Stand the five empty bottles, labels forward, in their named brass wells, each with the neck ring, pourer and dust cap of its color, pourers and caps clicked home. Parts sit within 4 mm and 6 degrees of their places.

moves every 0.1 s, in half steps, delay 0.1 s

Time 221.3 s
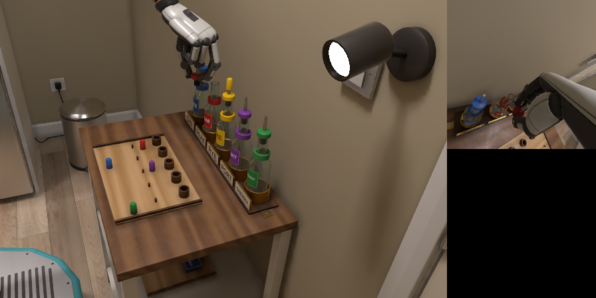C534 R490609512501600499593499463024t521542676i534588679m509587677r486561579l469559572e375526463

R556488513
R534518507
R511530502
R499522499
hold
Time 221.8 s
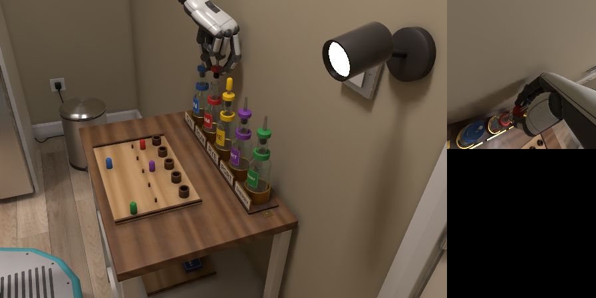C534 R500609515501600499593499463024t521542676i534588679m509587677r486561579l469559572e382531466

hold
R497502497501498499500
R496506496504498498500
R495506493506500497500
R495508493
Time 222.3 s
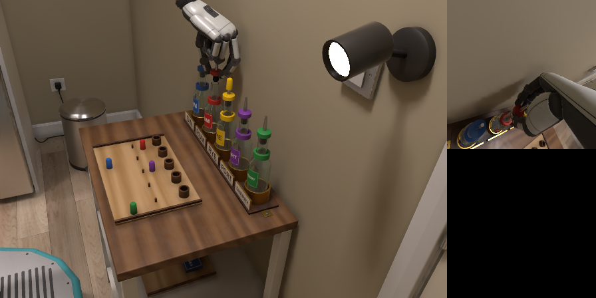C534 R500611515502600501593498464024t521542676i534588679m509587677r486561579l469559572e380530465

R496512496
R497516497501500499500i498487495
R499520499
R499520499
R499514499
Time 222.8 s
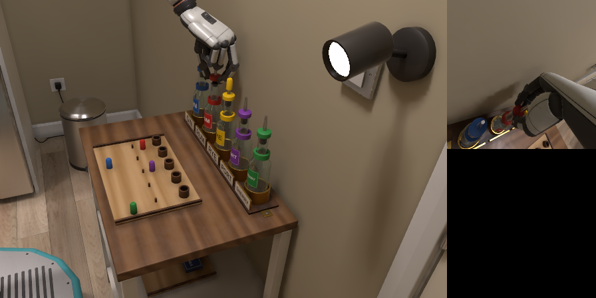C534 R500615515504600502593497464024t521542677i534588678m509587677r486561579l469559572e380530465

hold
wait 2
R500498497
Rt504534488i497481494m500487495r500500501l501500501
Rt507551477i495472489m499478490
R499504499t507555473i495470487m499476488
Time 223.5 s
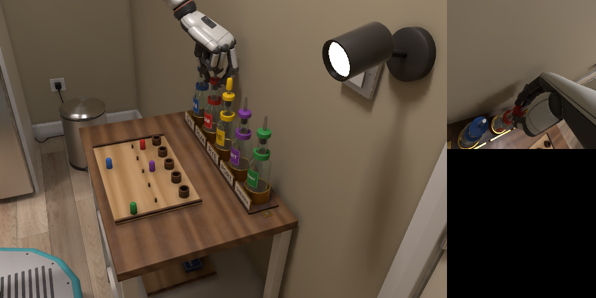C534 R500617515504600502593497464023t521543676i534588678m509586677r486561580l469559573e380530465

R499516499t507555473i495468486m499475487r499500499
R497524497l500500499
R497534497m497475488r500501499
R497546497t507555473i495470488m496474487
R497556497
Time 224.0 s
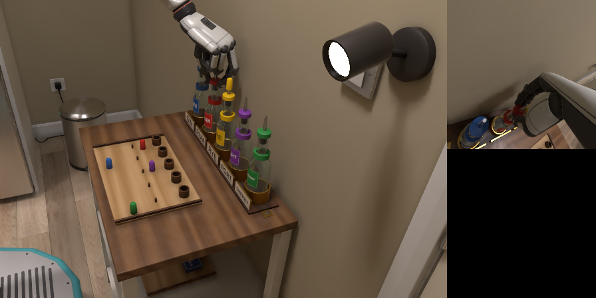C534 R500618515505600503593496464022t520543676i534587678m510586677r486561579l468559572e381530465

R497560497
hold
R496550499
R496532499
R497516497
